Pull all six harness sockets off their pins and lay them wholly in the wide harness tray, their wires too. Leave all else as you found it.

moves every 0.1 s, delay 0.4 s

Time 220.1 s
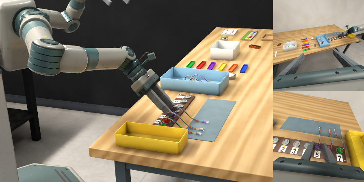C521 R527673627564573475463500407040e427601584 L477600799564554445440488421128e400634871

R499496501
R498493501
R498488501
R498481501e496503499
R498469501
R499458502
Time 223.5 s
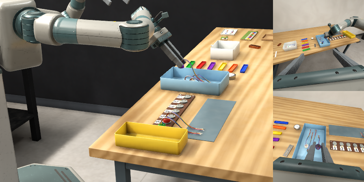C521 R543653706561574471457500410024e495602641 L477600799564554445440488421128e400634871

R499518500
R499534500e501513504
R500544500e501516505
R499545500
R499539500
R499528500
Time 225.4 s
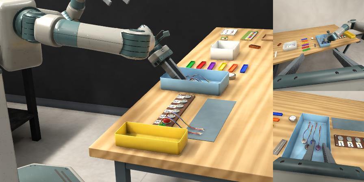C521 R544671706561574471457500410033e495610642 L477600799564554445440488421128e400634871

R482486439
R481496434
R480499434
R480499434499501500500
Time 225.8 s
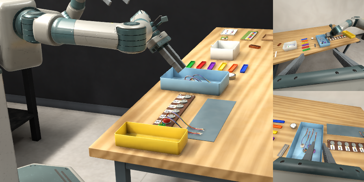C521 R542655699561574471457500410037e492603636 L477600799564554444440488421128e400634871

R480498434
R480498433500501499500
R480498433500501499500
R480499433
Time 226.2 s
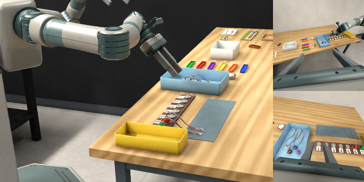C521 R535653677561574471457500410040e478601616 L477600799564554444440488421128e400634871

R480499434e431498462
R480499434e429500467
R480500434500501500500
R483507436
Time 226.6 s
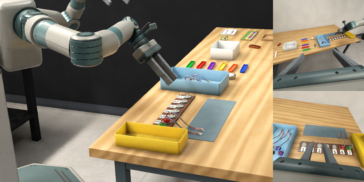C521 R529653654561573470456501410040e457601597 L477600799564554444440488421128e400634871

R486516440
R494528456
R501536472e487503497
R505538487
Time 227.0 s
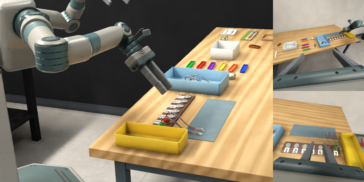C521 R522653631561573470455500411040e432600585 L477600799564554444440488421128e400634871

R506533494
R504524497
R502515498
R501508499
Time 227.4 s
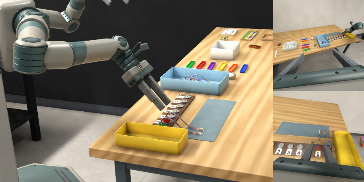C521 R521663616561573469455500411040e417599582 L476600799564554445440488421128e400634871

hold
hold
hold
R498498500499500500460
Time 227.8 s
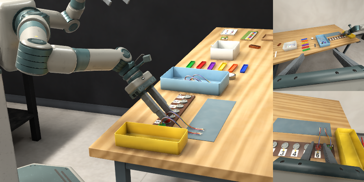C521 R522672615561573469455500411040e419600582 L477600799564554444440488421128e400634871

hold
R499498501
hold
hold
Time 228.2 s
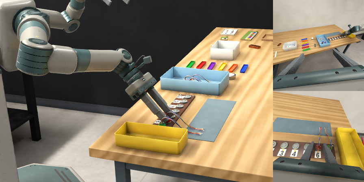C521 R523672615561573469455500411038e419600582 L477600799564554445440488421128e400634871

R498496501
R498493502
R498488502
R498481502
R498468502
R498456503500500498500
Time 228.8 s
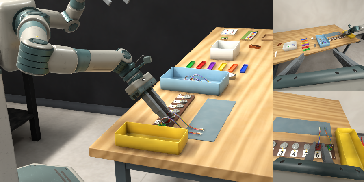C521 R523672615561573469455500411024e420600582 L477600799564554445440488421128e400634871

R499450506
R503446513e508501502
R506448528
R508455543500500501500
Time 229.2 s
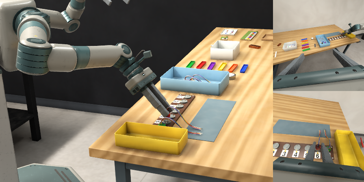C521 R522666615561573469455500411024e419599582 L476600799564554444440488421128e400634871

R510467556
R511477563
R512486565500500501500
R512491566
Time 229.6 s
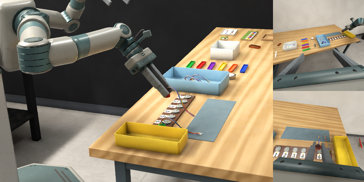C521 R524648621561573469455500411024e420599582 L477600799564554445440488421128e400634871

R512494567501499501500
R511497568
R511498568
R511499568500499501500e562499552 Le500500500
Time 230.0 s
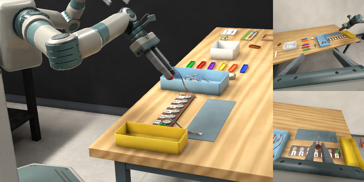C521 R528641642560574469455500411024e441599589 L477600799564554445440488420128e400634871

R512499567
R512498567501499501500
R512498567
R512498568
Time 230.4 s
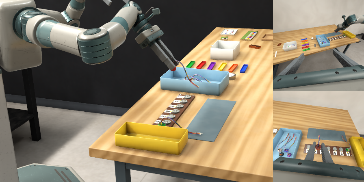C521 R533640665560575471456500410024e464599602 L477600799564554445440488420128e400634871

R512499568e540494563
R511500568501499500500e534483563
R511502567e529474564
R510506564501499501500e523468560
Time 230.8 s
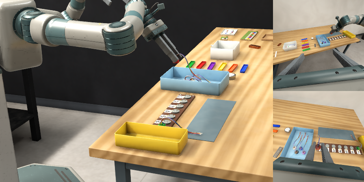C521 R538640688559576471456500410024e483599621 L477600799564554445440488420128e400633871

R508518551e517477551
R505529536e512494538
R503531519e507507521
R501525508
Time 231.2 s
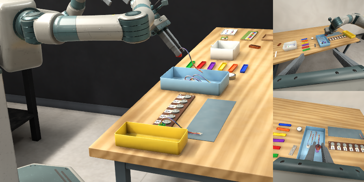C521 R542641711559576472457500410024e495595643 L477600799564554445440488420128e401634871

R500514502
hold
R498500500
hold
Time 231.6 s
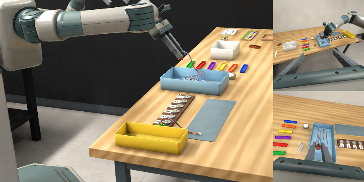C521 R545650723558576472457500410024e500590657 L477600799564554444440488421128e400633871

hold
R499508500
R499519500
R499534500
R499544500
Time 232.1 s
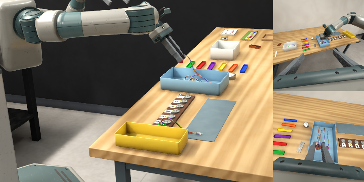C521 R545653723558577473457500410024e501592657 L477600799564554445440488421128e400633871

R499545500
R499540500e502518507
R499528500
R499518500500500500510
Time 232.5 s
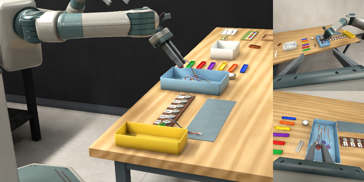C521 R545660723558577472457500410024e501594658 L477600799564554445440488421128e400633871

R499509500500500500509
hold
hold
hold
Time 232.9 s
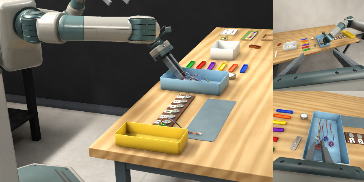C521 R545674723558576472457500410024e502601659 L477600799564554445440488421128e400633871

hold
R499489500
R499478500
R499461500
R497449497500500500507
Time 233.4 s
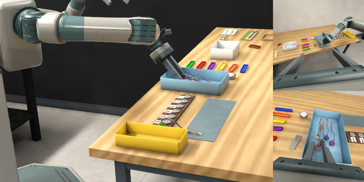C521 R545675723558577472457500410033e502602660 L477600799564554444440488421128e400633871

R494446484
R490453468e488477466
R487470451500500499500
R484485441499499499500
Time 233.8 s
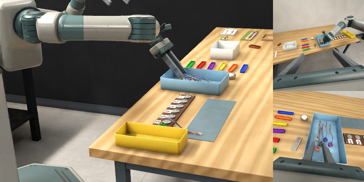C521 R545668723558577472457500410033e501600659 L477600799564554444440488421128e400633871

R483495436
R482498435
R482499436499500499500
R482499436499499499500
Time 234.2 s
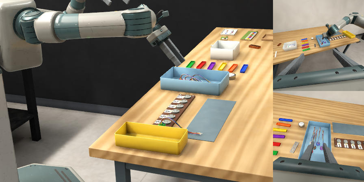C521 R542653712559576473458501409040e498592648 L476600799564553444440488421128e400634871

R482499436
R482499435500499499500
R482498435500499499500
R482499435499499499500
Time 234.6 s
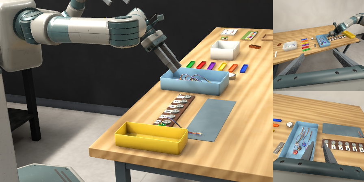C521 R536653690560576473459500409040e486595627 L477600799564554444440488421128e400634871

R482498436499499499500
R481499436499499499500
R482498436
R481499435499499499500e425516467
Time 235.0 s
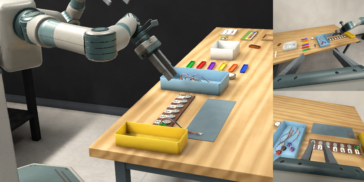C521 R530653667561575474460501408040e468599606 L477600799564554444440488421128e400634871

R482499435e424518472
R482499435499499499500
R482499436
R482501436499499499500
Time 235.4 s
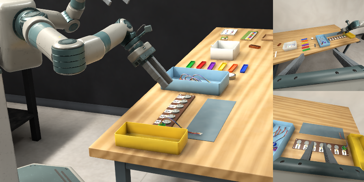C521 R524653645562574474461500408040e444604590 L477600799564554444440488421128e400634871

R485508439e438512493
R489518445500499499500e449511497
R497529460
R503536476500500499500
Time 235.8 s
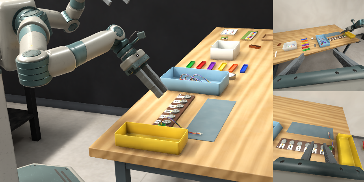C521 R518653623563574474463500407040e418609582 L477600799564554444440488421128e400634871

R506536489
R506531495
R504523498
R502515499
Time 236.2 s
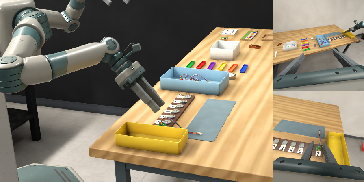C521 R515660606564573475464500407040e399613581 L476600799564554445440488421128e400634871

R501507500
R500502500
hold
hold
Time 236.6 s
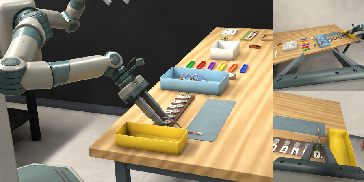C521 R517671603564573475463500407040e399614581 L477600799564554444440488421128e400634871

hold
R499498501500500500460
hold
hold
hold
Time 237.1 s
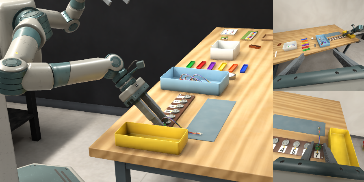C521 R518672603564573475463500407040e400615581 L477600799564554445440488421128e400634871

R499497501
R498495501
R498491501
R498486501
R498475501e499499500
R498462501
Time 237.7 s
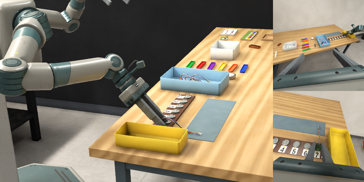C521 R518672603564573475463500407024e400615581 L477600799564554445440488421128e400634871

R499450505
R500447509
R505446522500501500500
R507452537e541489503
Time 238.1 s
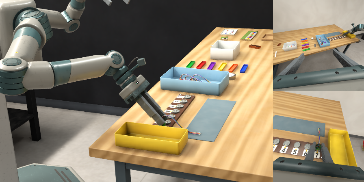C521 R518668603563573475463500407024e400614581 L477600799564554444440488421128e400634871

R509462552500502501500e555490505
R511473560500502501500e564490509
R512482565500502501500e571487514
R512489567500502501500
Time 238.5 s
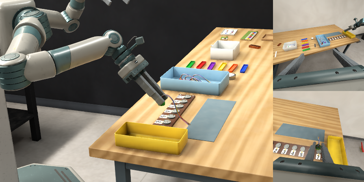C521 R519650608564573475463500407024e402611580 L477600799564554445440488421128e400634871

R511493568500502501500
R511496567501502501500
R511498568501502501500
R512498568501502501500
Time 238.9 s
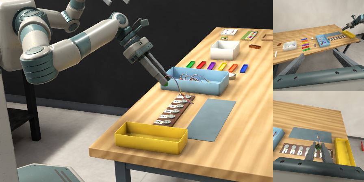C521 R523641628563573474461500408024e422607583 L477600799564554445440488420128e400634871

R512498568500502501500
R512499568500502501500
R511499568501502501500e563485557
R512499568501502501500e559486561
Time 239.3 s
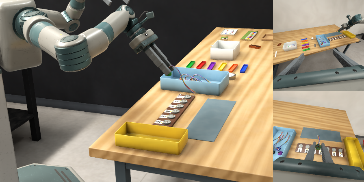C521 R528640651561574473459500409024e447602592 L477600799564554445440488420128e400634871

R512498568501502501500
R512498568500502501500
R511500568501502500500
R511504567501501500500e537485568
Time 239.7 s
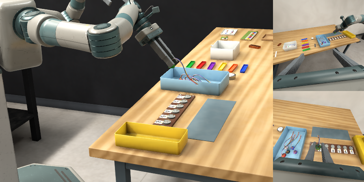C521 R532641674559575471456500410024e471597609 L477600799564554445440488420128e400634871

R509513559501501500500e528479559
R507524545e520486548
R504530528e512499530
R502528514
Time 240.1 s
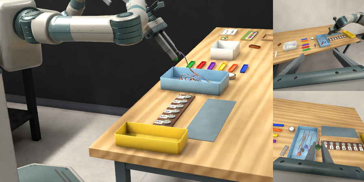C521 R537641698557576470454500411024e489593631 L477600799564554445440488420128e400633871

R500519505
R499510501
R498503500
hold
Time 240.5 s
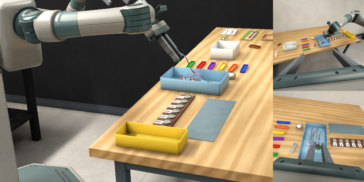C521 R540649712557576469453500412024e497589648 L476600799564554445440488421128e400633871

hold
hold
R499507500
R499518500
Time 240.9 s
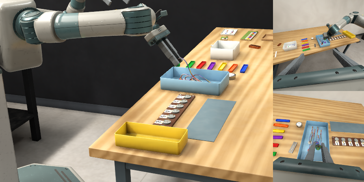C521 R540653713557577470453500412024e498591649 L477600799564554445440488421128e401633871

R499534500
R499544500
R499544500e504521509
R499539500e503517507 Le500502498
R499527500
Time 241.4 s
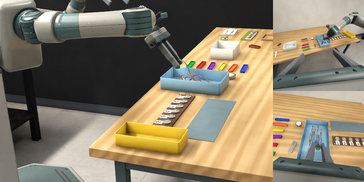C521 R540657713557577470453500412024e498592649 L476600799564554445440488421128e400634871

R499519500500500500510
R499508500500500500509
hold
hold
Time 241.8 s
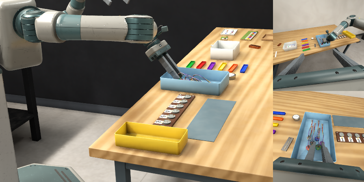C521 R540671713557576470453500412024e499598651 L477600799564554445440489421128e400633871

hold
R499499501
hold
hold
hold
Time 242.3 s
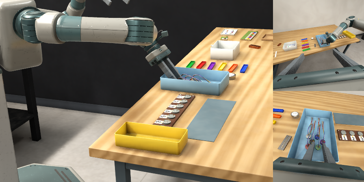C521 R540675713557576470453500412033e499601651 L477600799564554445440488421128e401634870

R499490500
R499480500
R499463500
R497450500500500500540
R493440502500500500540e498472499
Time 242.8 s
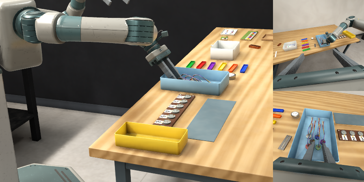C521 R540675713557576470453500412033e499601652 L477600799564554445440488421128e401634870

R487438504500500500540e498467503
R482443508500500500540e499463509
R480452509499500500540e499461513
R482465508499501500521e499464512
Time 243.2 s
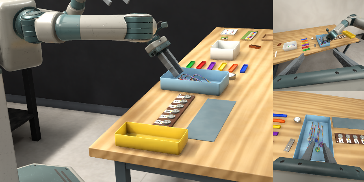C521 R540663713557576470453500412053e499597650 L477600799564554444440488421128e401634870

R487476505e498472510
R492487503
hold
hold
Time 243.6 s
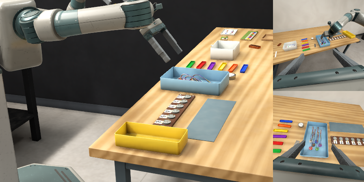C521 R535644716557576470453500411128e498585651 L477600799564554444440488421128e401634870

hold
hold
hold
hold
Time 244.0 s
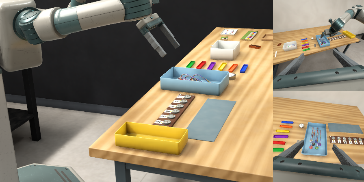C521 R532640717557576469453500412128e497578653 L477600799564554444440488421128e401634870

hold
hold
hold
hold
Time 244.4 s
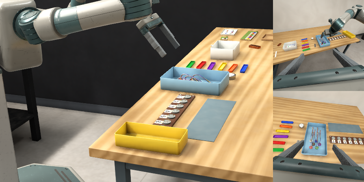C521 R532640717557576469453500412128e497578653 L477600799564554444440488421128e401634870

hold
hold
hold
hold
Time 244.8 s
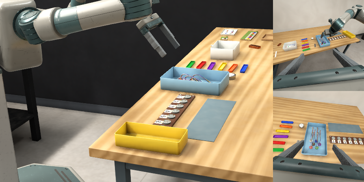C521 R532640717557576469453500412128e497578653 L477600799564554444440488421128e401634870

done
